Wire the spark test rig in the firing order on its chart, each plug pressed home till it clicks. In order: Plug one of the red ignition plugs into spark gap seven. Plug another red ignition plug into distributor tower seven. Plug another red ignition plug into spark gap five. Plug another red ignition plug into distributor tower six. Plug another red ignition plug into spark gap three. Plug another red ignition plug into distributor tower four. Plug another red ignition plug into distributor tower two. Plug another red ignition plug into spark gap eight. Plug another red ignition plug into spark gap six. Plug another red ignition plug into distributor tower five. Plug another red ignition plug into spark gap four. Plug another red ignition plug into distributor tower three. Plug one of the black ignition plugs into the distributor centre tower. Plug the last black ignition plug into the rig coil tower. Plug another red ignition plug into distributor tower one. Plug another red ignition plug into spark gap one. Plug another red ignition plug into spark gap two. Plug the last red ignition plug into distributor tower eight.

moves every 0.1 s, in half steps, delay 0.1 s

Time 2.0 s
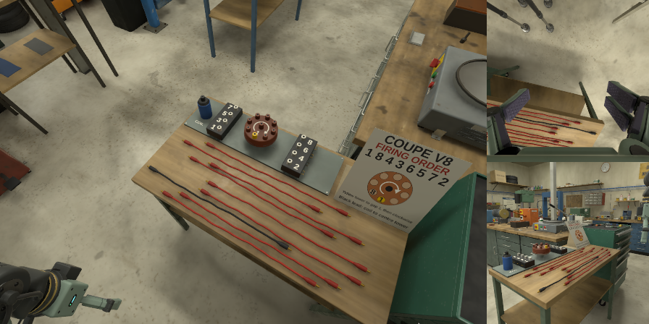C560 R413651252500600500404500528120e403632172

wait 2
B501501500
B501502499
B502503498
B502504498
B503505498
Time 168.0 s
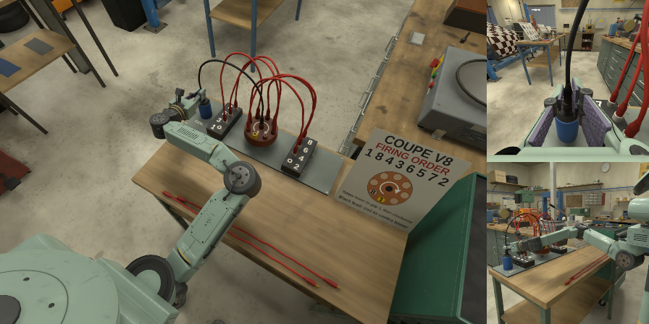C560 R454678432543523587590500456014e497657322

R500496500
R500496500
hold
hold
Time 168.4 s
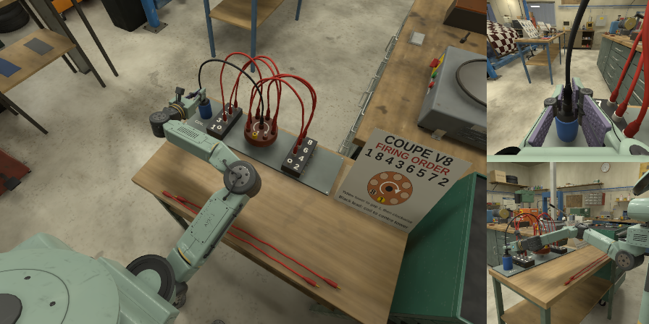C560 R454678433543525587590500456014e497657322

R500496500500500500510
R500496500500500500506
hold
hold
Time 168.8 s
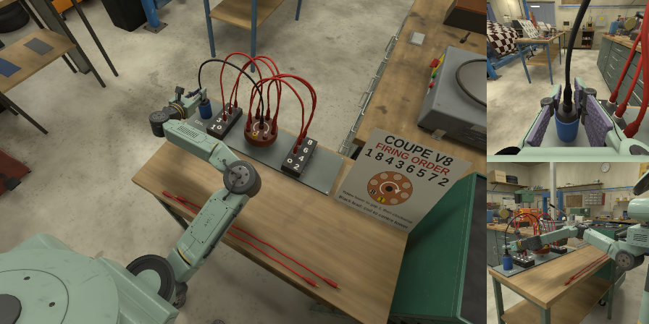C560 R454677433543525587590500456022e497656322

R495500489
R487494470
R476488447496500504500
R466484426485502506500
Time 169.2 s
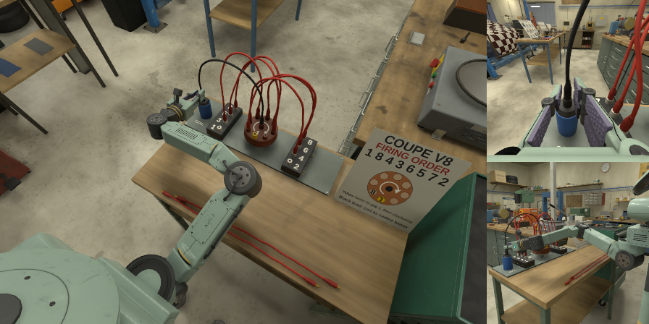C560 R452677428543525587590500456020e497656321

R466482406475502511500e504466480
R476482391466502514500
R500486383462500516507
R533494383460496518500
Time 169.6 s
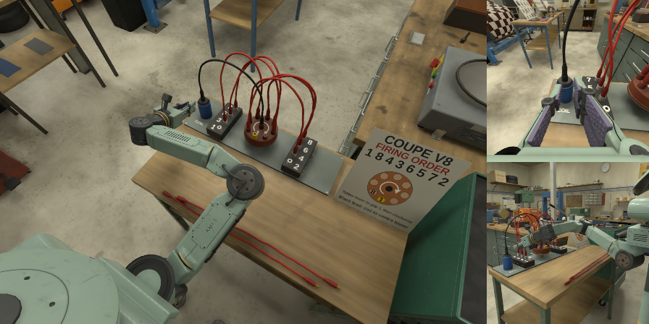C560 R445673407540545580590500456020e499650317

R558498388460494518500
R572502391462492516500
R578504396462490514500
R581504398462490514500
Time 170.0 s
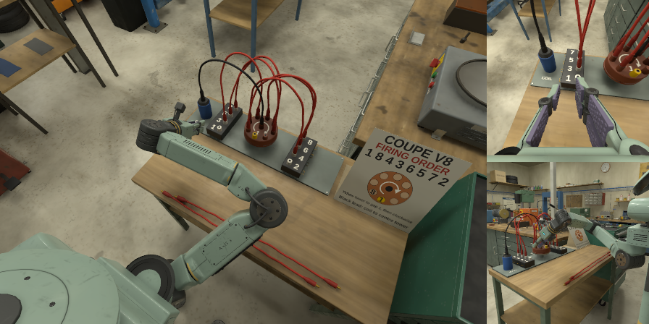C560 R457672383528569567592500460027e513652300

R584504396462490514500e552514395
R584506396462490512500e543498382
R581508400463486510500e531496385
R581510400465482508500e521496382
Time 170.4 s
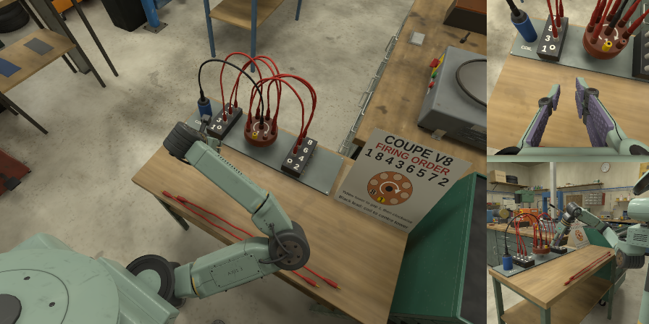C560 R473673361516586549595500468027e524655278

R586510397465480508500e515500381
R584510396467476507500e504496384
R583512398469472505500e494490385
R583514398470468503500e484482386
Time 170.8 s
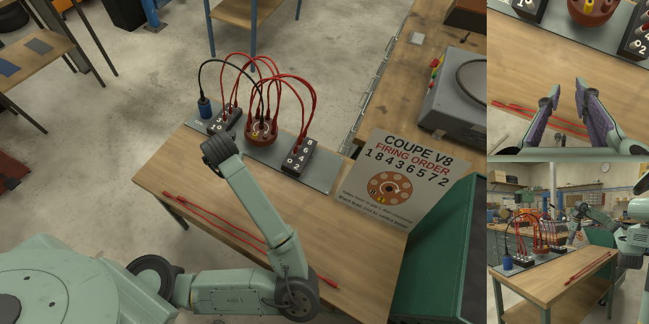C560 R490676339505596529599500484027e527656253

R581514400472466501500e475478397
R581516398474462499500e468478402
R579518398476458497500e465480410
R580518396478454496500e465486418
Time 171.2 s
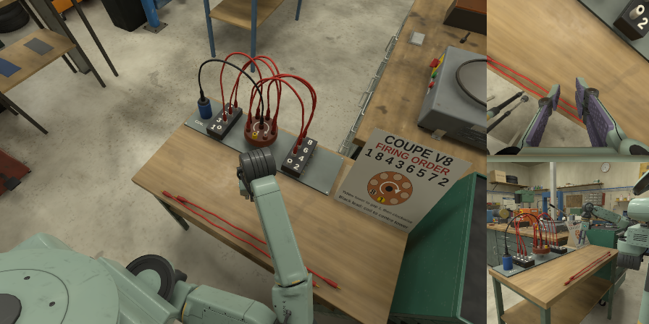C560 R507679317499599511599500511027e521652230

R579520398481450494500e462490422
R577522400483450494500e458488427
R579522398485448492500e450486426
R577522400485446490500e449490430
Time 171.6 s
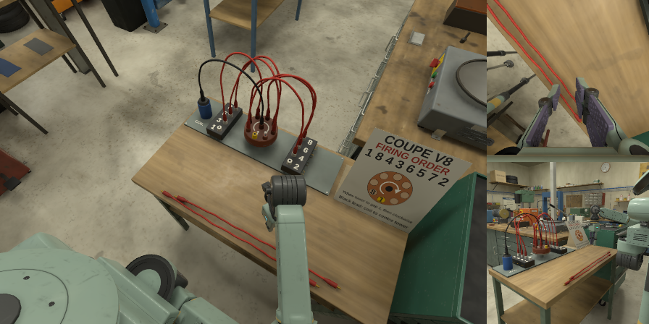C560 R523683294501600497589500546027e513650213

R577526400487446489500e445492432
R575528399487446487500e449508432
R571536403489448487500e456528437
R564546414491454489500e452522441
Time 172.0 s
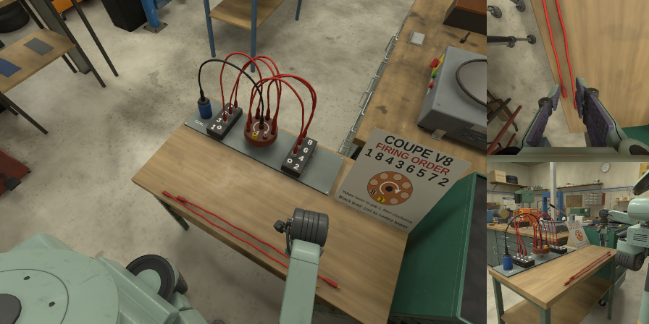C560 R538689272511599491564500577027e501650198

R547552437493466491500e461516456
R523546470497484494500
R507538495
R500524502
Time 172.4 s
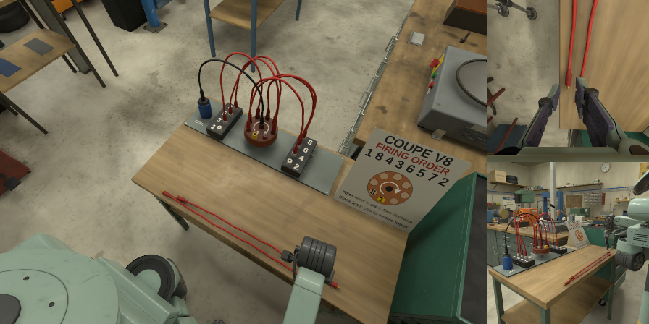C560 R546699261518598490548500588027e494655189

R500510500
R500502500
hold
hold
R500518502500502500500
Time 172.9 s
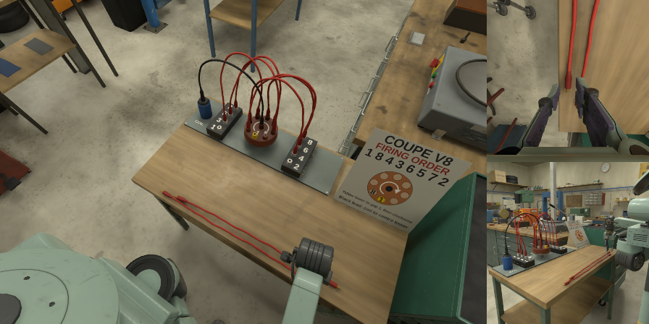C560 R546701261518598490548500588027e494656188

R498536502500506500500
R498544502500508500500
R500542502500508500500
R500530500
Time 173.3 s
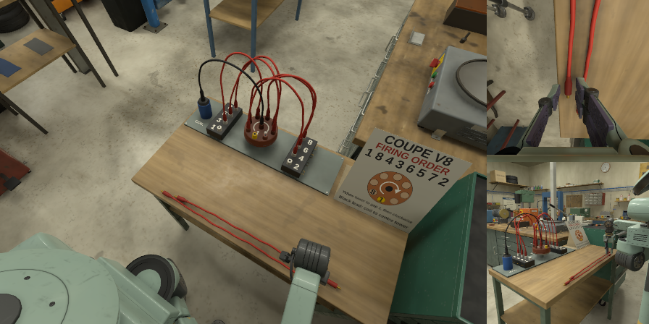C560 R546707262518598489551500586027e495658188

R500516500500502500473
hold
hold
R500504498500500500500
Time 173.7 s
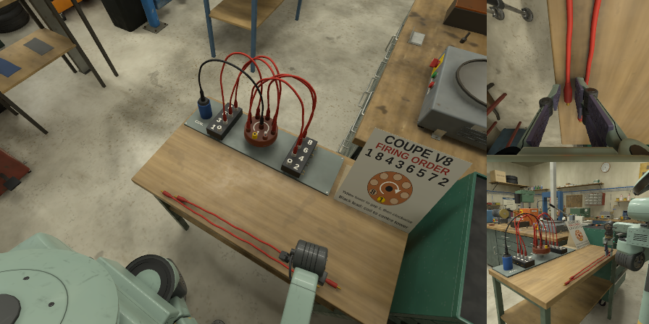C560 R546711262518598489553500585023e495660188

hold
R500502498
hold
hold
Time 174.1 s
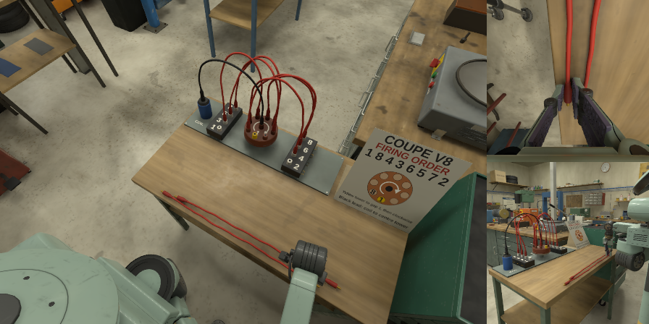C560 R546711262518598489553500585014e495660188

R500482498
R498458500
R497428508502506502500
R494410519505516507500
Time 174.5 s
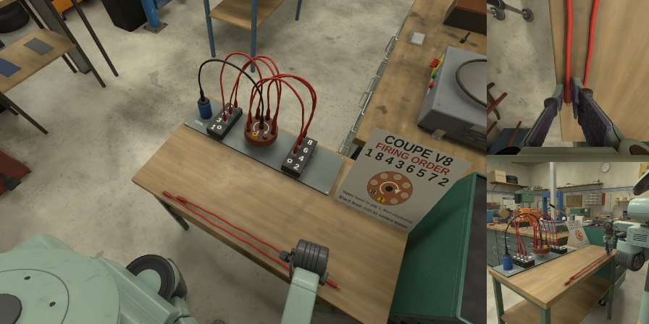C560 R546707262518598489553500585014e495658188

R488402539509532513500
R480406556514546518500e529456551
R477416566518552520500e533472550
R477426564520552518500e532488542
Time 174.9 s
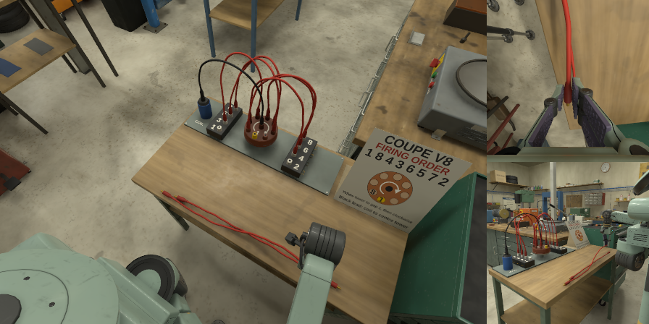C560 R543688269508599493570499571014e498648196

R475432564522552516500e527494533
R473436565525554515500e521498526
R472442571527552511500e512494519
R470448577529548509500e509500513
